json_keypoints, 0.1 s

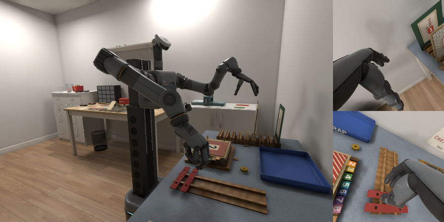R 486 -530 67, -9 12 -99, 93 -35 -13, 26, tips 16 26 123, 25 68 124, 6 68 124, -13 40 67. L 598 154 233, 0 0 -100, -100 0 0, 96, tips 17 13 122, 29 -106 123, 6 -107 125, -18 -107 121. Base. Camera 655 -1051 348, -46 87 -19, 89 46 -3
{"right": {"points": [497.1, -544.4, 185.5, 465.0, -522.1, 69.8, 507.5, -537.9, 64.0], "thumb": [16.3, 25.6, 123.4], "index": [25.4, 67.7, 124.4], "middle": [5.6, 67.9, 124.5], "ring": [-13.1, 40.1, 66.6]}, "left": {"points": [598.5, 154.0, 352.9, 540.4, 154.0, 232.9, 656.4, 154.0, 232.9], "thumb": [16.9, 12.6, 122.0], "index": [29.1, -106.0, 123.5], "middle": [5.6, -106.9, 124.6], "ring": [-18.0, -107.0, 121.0]}, "base": [0.0, 0.0, 0.000]}

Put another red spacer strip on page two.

{"right": {"points": [492.2, -550.7, 182.0, 462.5, -537.0, 64.3, 507.1, -546.5, 60.8], "thumb": [16.5, 25.7, 123.4], "index": [25.5, 67.6, 124.4], "middle": [5.6, 67.8, 124.5], "ring": [-13.1, 40.1, 66.7]}, "left": {"points": [598.5, 154.0, 352.9, 540.4, 154.1, 232.9, 656.4, 154.1, 232.9]}}
